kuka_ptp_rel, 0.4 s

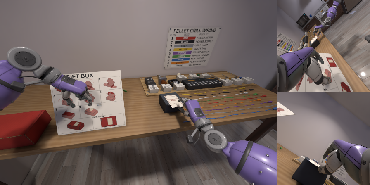R joints 65 54 -61 102 -66 -32 124, 631 -176 99, 83 25 -50, 48 15 87, 16, tips 15 25 124, 15 69 125, 6 44 74, -10 41 66. L joints 83 64 -34 100 98 -86 -47, 498 290 177, 11 9 -99, -28 96 5, 34, tips 15 -13 125, 15 -80 125, 6 -44 75, -10 -40 66. Torso joints 394. Base. Head 6 34. Camera 186 9 471, 82 8 -56, 10 -100 0

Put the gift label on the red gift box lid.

R: PTP_REL {A1 1.44, A2 -4.54, A3 0.54, A4 -6.53, A5 -3.45, A6 2.47, A7 2.63}
R: GRIP(16.6)
L: PTP_REL {A1 0.00, A2 0.02, A3 0.01, A4 0.08, A5 0.00, A6 0.01, A7 0.06}
L: GRIP(33.1)
